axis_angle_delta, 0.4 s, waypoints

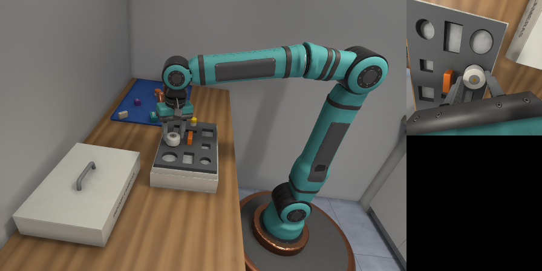R 557 163 945, 0 0 -100, 78 62 0, 47. Base. Camera 322 850 1442, 16 -82 -55, -96 -26 12

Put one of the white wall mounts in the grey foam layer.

position: 0.0 -0.1 -1.8; gripper: 4.2
base: 0.0 0.0 0.0
